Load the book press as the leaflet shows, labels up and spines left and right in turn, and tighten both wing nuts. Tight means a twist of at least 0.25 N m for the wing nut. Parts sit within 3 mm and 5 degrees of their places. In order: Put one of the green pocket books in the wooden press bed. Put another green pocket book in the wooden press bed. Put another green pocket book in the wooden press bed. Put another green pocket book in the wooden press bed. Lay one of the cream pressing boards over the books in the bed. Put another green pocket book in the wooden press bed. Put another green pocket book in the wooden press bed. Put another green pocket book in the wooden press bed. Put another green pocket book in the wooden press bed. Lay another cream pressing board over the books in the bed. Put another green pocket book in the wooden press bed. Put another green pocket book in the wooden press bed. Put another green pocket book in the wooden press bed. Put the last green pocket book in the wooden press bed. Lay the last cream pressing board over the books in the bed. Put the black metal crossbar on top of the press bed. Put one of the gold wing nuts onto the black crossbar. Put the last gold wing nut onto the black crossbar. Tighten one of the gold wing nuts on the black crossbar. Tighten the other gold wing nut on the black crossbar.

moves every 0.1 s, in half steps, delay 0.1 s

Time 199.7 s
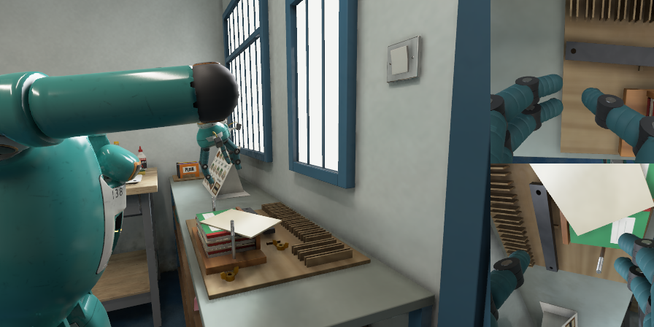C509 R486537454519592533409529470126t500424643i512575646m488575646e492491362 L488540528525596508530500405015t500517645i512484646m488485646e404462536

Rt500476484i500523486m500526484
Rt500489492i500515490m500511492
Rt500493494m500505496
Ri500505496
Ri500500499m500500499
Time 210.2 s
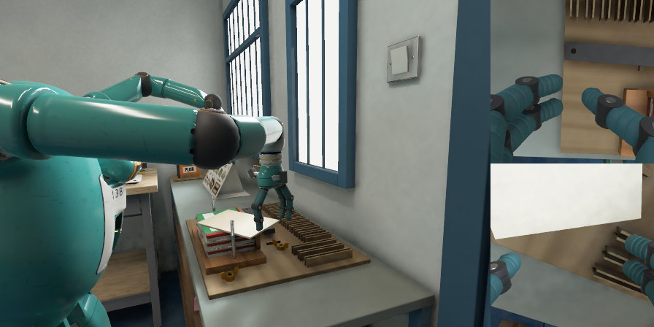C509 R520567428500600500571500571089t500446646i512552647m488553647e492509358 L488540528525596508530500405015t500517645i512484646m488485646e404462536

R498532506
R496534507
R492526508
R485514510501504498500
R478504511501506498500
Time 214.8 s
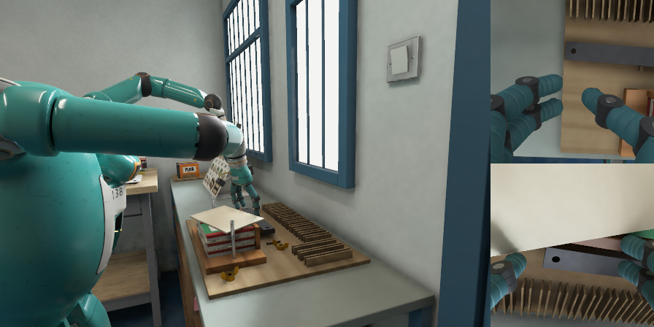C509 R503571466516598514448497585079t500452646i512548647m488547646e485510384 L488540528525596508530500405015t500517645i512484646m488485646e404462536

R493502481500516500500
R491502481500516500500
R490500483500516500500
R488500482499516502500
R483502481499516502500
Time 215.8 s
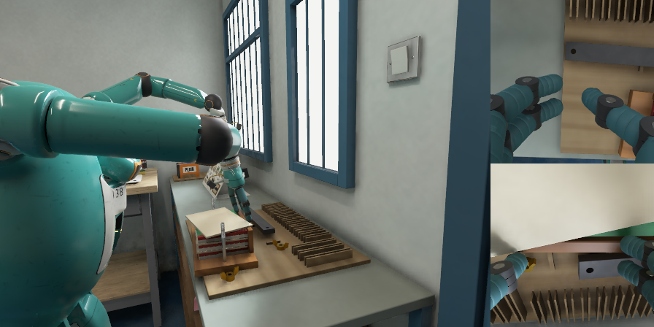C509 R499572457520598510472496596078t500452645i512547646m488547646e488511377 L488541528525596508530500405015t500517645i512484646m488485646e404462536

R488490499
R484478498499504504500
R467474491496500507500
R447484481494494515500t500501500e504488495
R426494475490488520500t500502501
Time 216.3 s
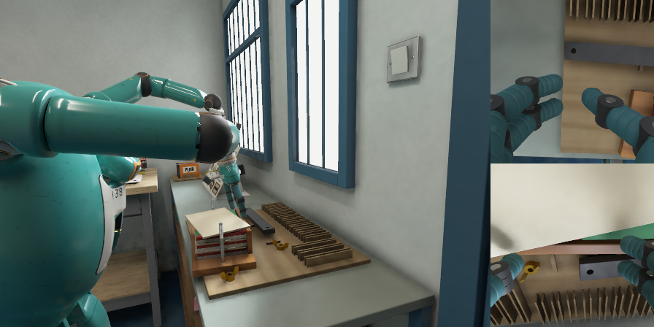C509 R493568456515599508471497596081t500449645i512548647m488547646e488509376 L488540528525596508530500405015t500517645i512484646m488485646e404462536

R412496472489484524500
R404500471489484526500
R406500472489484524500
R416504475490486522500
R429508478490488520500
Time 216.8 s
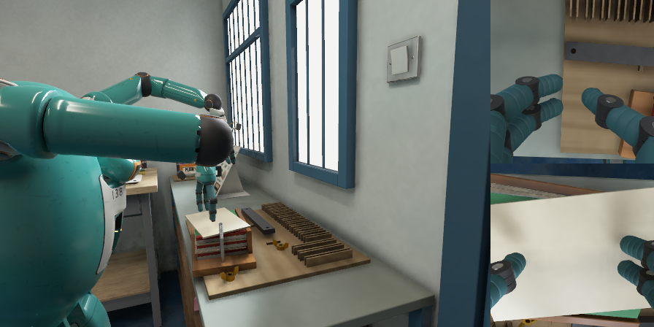C509 R468567448494600499458498591079t500451646i512548647m488547646e488512375 L488540528525596508530500405015t500517645i512484646m488485646e404462536

R447508483494490515500
R462506487495494511500
R481504493
R494502498499498502500
hold
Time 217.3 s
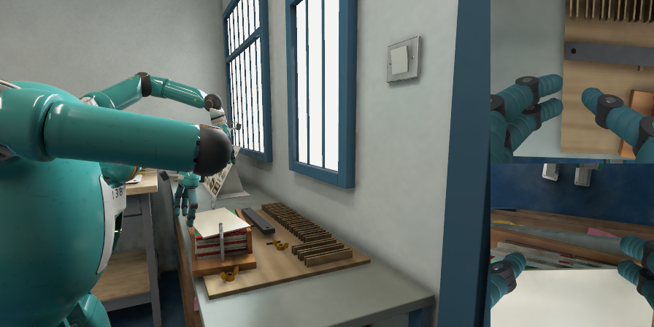C509 R457569444484598494453498588079t500451646i512548647m488547646e487515376 L488540528525596508530500405015t500517645i512484646m488485646e404462536

hold
hold
R512494487506502500500t500504500i500496500m500496500 L492504483498488501500t500509500i500491500m500490500
R526490472515504500500t500508500i500491500m500492500 L482508466495474505500t500518500i500483500m500482500
R541486455521506498500t500511500i500488500m500489500 L477510454492464506500t500525500i500476500m500475500
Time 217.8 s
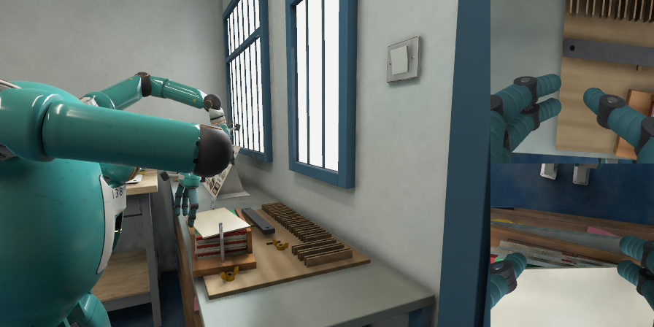C509 R460567441484599499454493588073t500454646i512545647m488544646e489515370 L486541525523597509539499408030t500524645i512477646m488478646e404461536

R548484445525506499500t500509500i500489500m500489500 L473512447492458506500t500527500i500473500m500472500
R553490442530506498500t500504500i500495500m500495500 L470514444492454508500t500528500i500472500m500472500
R551496444530506498500t500504500i500496500m500495500 L470516444490454508500t500524500i500475500m500475500
R539500455521504498500t500504499i500497500 L472514444490454508500e516484486
R527500468515502500500t500514497i500489498m500490498 L472514444492454508500
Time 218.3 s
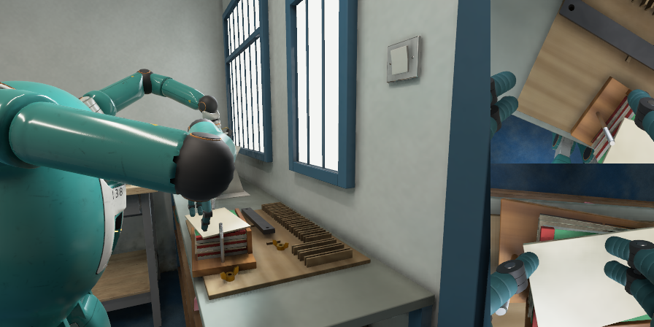C509 R473565427487596525458472586053t500464646i512534647m488534647e489518339 L478545510513599508574496432105t500562646i512440647m488440647e408458533

R515500483508502500500t500504500i500497500m500497500 L472516444492454508500
R505502495t500499500i500501500m500501500 L469518446490454508500
Rm500504501 L468522443490454506500
L468530441490456506500
L469542440492458508500
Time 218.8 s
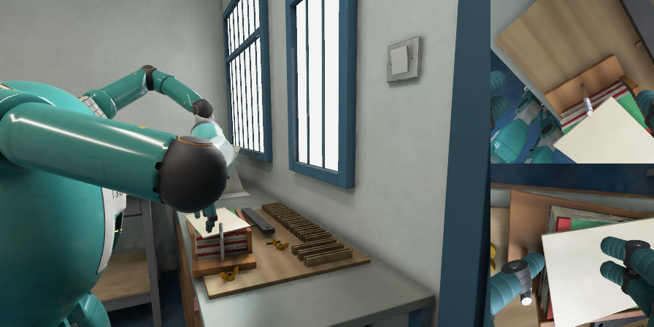C509 R475565426487595528459469586048t500467645i512532646m488532646e488518335 L469551494504600504595497470110t500564646i512437647m488437647e414457530

L468550441492462506500e538504482
L475556456493472504500e535510485
L485556473495482503500e533528495
L493548488e521536506
L497538495e514532508
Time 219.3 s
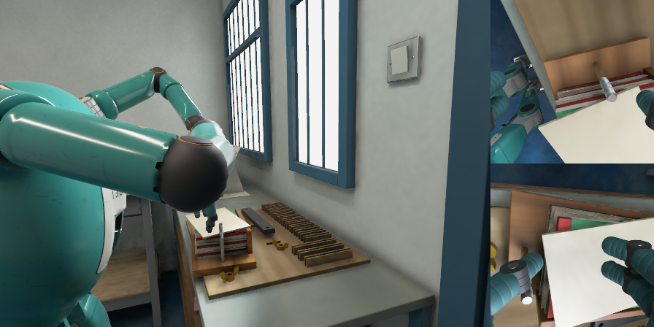C509 R475565426487595528459469586049t500466645i512533646m488533647e488519335 L463566484499600500600501493110t500564646i512437647m488437647e423462527

L500520500
hold
hold
hold
hold
R496514499 L498514499
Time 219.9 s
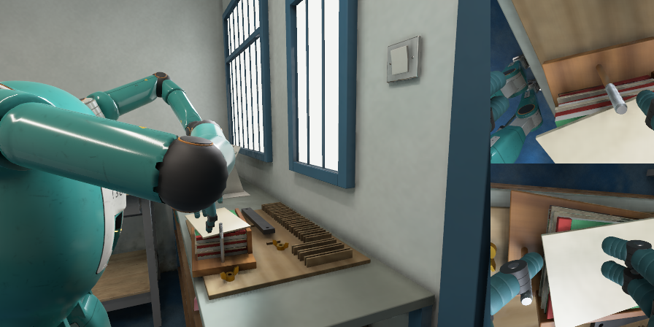C509 R475565426487595528459469586049t500466645i512533646m488533647e488518335 L463568484499600500600501492110t500564646i512437647m488437647e424464528

R492526498500498500500 L496526501501498498500
R494528498 L496526501
R498520499 L498518499500500500500
R497512503 L503510497
R494504507500502500500 L505504495500502500500
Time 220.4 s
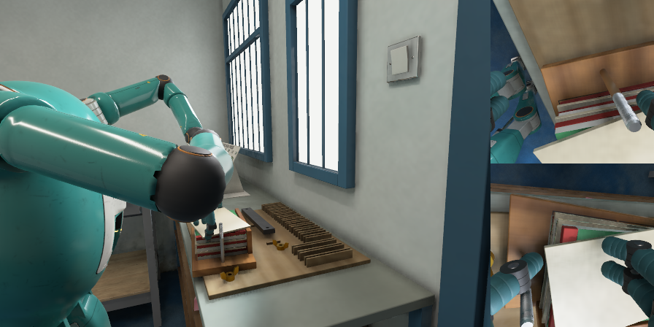C509 R474571426487595528458469585049t500466645i512533646m488533647e487522335 L463573484500600500600500493110t500564646i512437647m488437647e426467527

R494500507500506500500 L509500498500506500500
R493500504500508500500 L510500501500510500500
R491500504500510500500e501496502 L510500503500510500500
R489500503500510500500 L512500503500510500500
R491498502500510500500t500500501 L511500505500510500500
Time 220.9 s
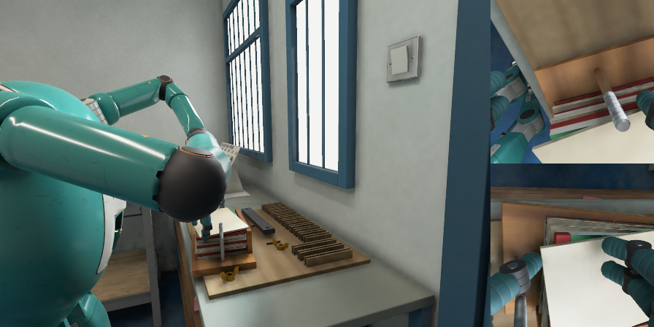C509 R471571427489595529465469588049t500466645i512533646m488533647e487522336 L466573484500600500599500485110t500564646i512437647m488437647e427468527

R493500502500510500500 L511500505500508500500
R493500502500510500500 L512500503500508500500
R491500502500508500500 L510500503500510500500
R493500502500508500500 L509500505500508500500
R495500503500508500500 L509502505500506500500
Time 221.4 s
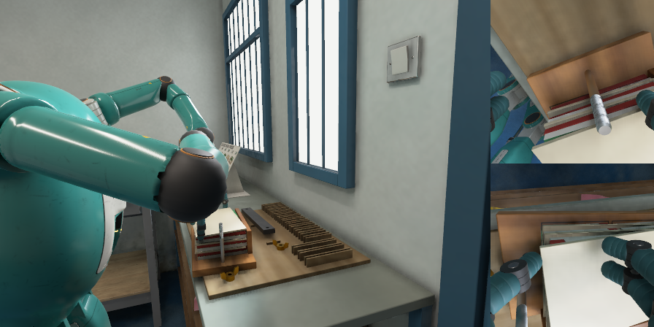C509 R470571427491595529473469591050t500465646i512533646m488533647e487522337 L468573485500600500597500477110t500564646i512437647m488437647e428468526

R495500503500506500500 L510502503500508500500
R495500503500506500500 L510500503500508500500
R497500503500508500500 L512500501500508500500
R499500504500508500500t500501499 L514502502501508498500
R499500504500506500500 L512502501
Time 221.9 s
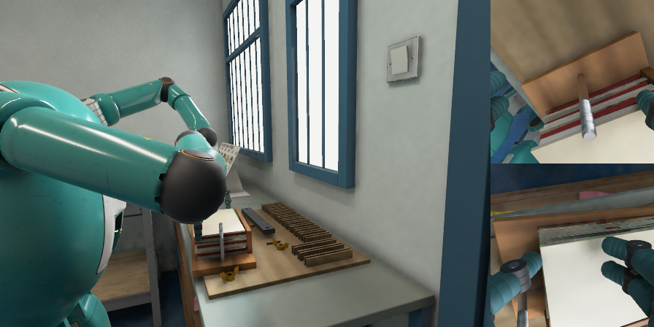C509 R469571428494595530480469593050t500466646i512533646m488533647e487523338 L472574486500600500595500470110t500564646i512437647m488437647e429469526

L508500502500504500500
L504500501
R502500501
hold
hold
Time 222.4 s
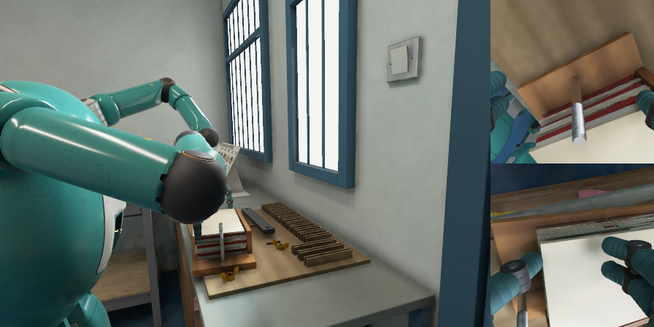C509 R469571428494595530480469593049t500466645i512533646m488533647e487523338 L473574486500600500595500468110t500564646i512437647m488437647e430470526

hold
R499496498501488504500 L499486502
R498490493498472508500t500499501 L500470506e487480501
R496480493495454509500 L503444505e477466502
R494476498493438509500t500499500i500501500m500501500 L509426507500494500500
R498480514491430493500 L543426518498480501500
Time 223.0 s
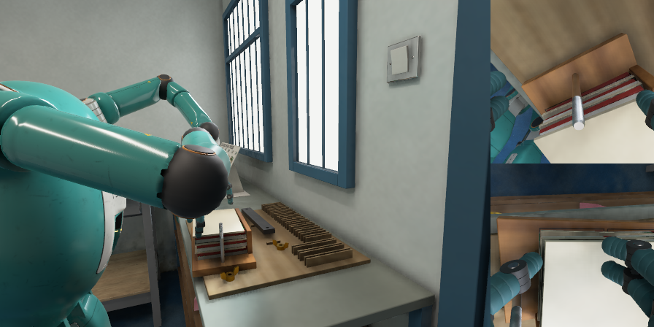C509 R468567427481595525458470586050t500465646i512533646m488533647e489519340 L473565487501600500595499469110t500564646i512437647m488437647e425464527

R502490530490426476500t500498499i500503500m500502500 L578442532497464503500t500495500i500504500m500504500
R504494537490426468500t500498500m500502500 L601474538495456503500i500505500m500505500
R507496535493428467500m500502500 L603508539496454501500t500491500i500508500m500508500
R501500534493428467500 L590534535498458499500t500490500i500511500m500512500
R497504532493428467500 L575546529498466499500i500512500m500512500e552542471
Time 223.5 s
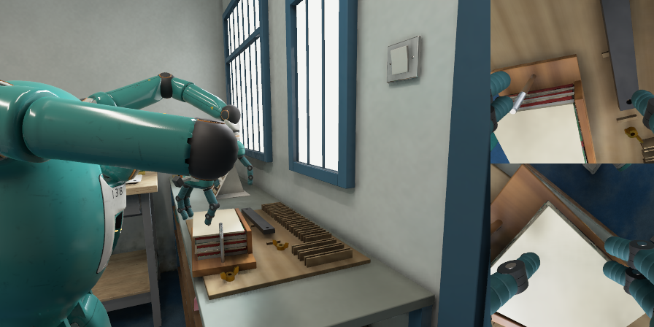C509 R469565435494600507408492539054t500463645i512535646m488535646e491510360 L496557496499600496600501504097t500557646i512443647m488443647e435469521

R494508529492430469500 L562558523498472499500t500494500i500512500m500512500
R493508527493438471500 L550568520499476498500t500495500i500512500m500512500
R494506521496454478500 L534576513499484498500t500494500i500505500m500505500
R496504513497470487500 L517580507501492498500t500493500i500505500m500505500
R498502506500484494500 L508568502t500492500
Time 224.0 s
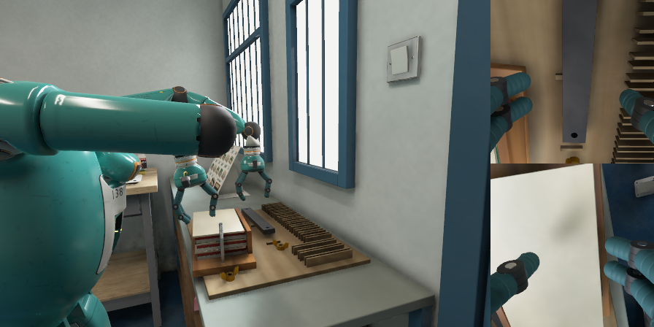C509 R468568441517598503403517484055t500463645i512535646m488535646e490506372 L510575501500600494597501526072t500548646i512458647m488459647e445484515

L502548501t500500499i500504500m500504500
L500526500t500489499i500512499m500512499
Lt500497500i500503500m500503500
Lt500485499i500508499m500508499
L500500500t500502500i500494500m500494500
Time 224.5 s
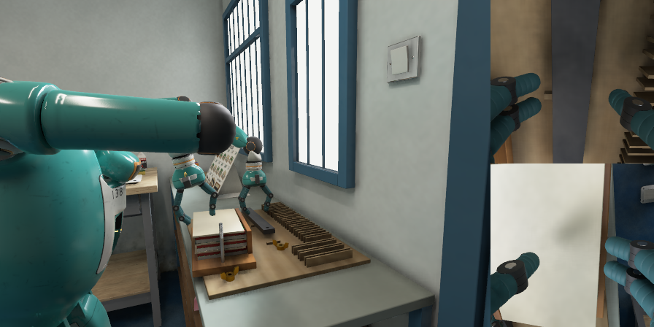C509 R468568442519598504404519480055t500463645i512535646m488535646e490506372 L511583501501600495596500527053t500537645i512466646m488466646e446489514

hold
hold
hold
R498512499
R498522501
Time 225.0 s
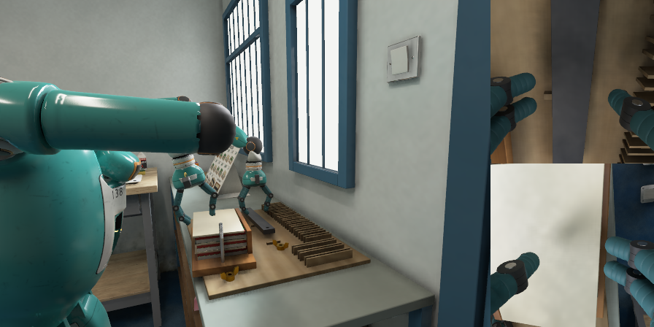C509 R468568442519598504404519480055t500463645i512535646m488535646e490506372 L511583501501600495596500527061t500540645i512461646m488461646e446489514

R501520502498500499500
R504512501
R506508502
R508504502
R506500500
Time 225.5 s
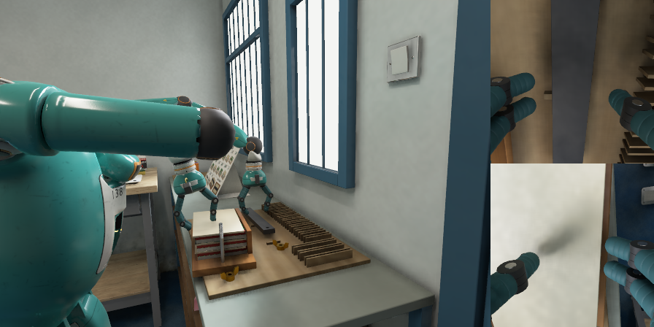C509 R469572442519598503404519480055t500463645i512535646m488535646e489508373 L511583501501600495596500527062t500540645i512461646m488461646e446489514

R506500500
hold
R504500501
hold
R500498500
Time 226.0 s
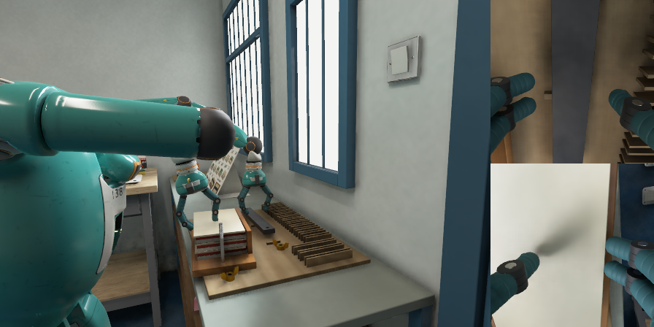C509 R470572442519598503404519480055t500463645i512536646m488535646e489508373 L511583501501600495596500527062t500540645i512461646m488461646e446489514

R496492499
R494482498
R496462499
R503442497502504501500
R520424481504514501500t500506499i500496500m500495500
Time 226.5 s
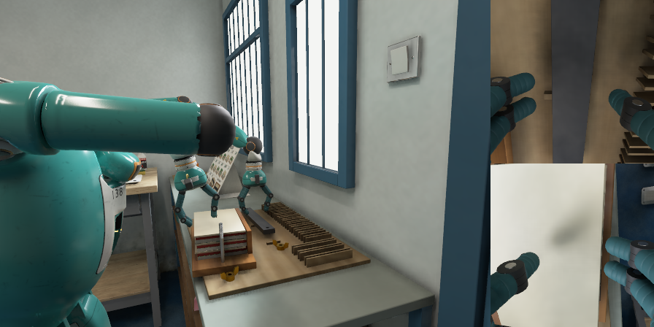C509 R469564442519598504404519481055t500463645i512536646m488535646e490503372 L511583501501600495596500527062t500540645i512461646m488461646e446489514

R538414461505526504500t500503500i500497500m500497500
R553412442507538504500t500505500i500495500m500495500
R565418431509546505500t500504500
R569418424509548505500t500514497i500489498m500489498
R569422424509550507500t500504500i500495500m500495500
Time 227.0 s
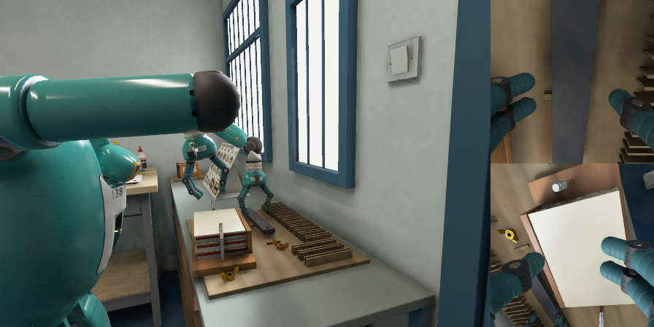C509 R482543428517598505402516513044t500469645i512531646m488531647e493492351 L511583501501600495596500527062t500540645i512461646m488461646e446489514

R570428420511552505500t500503501i500496501m500496501
R573440416512554503500t500501502i500497501m500497501
R579464410512558501500t500503501m500496501e478482407
R584490405513562499500t500505500i500495500m500494500e472492407
R585512403513562497500t500505500i500495500m500495500
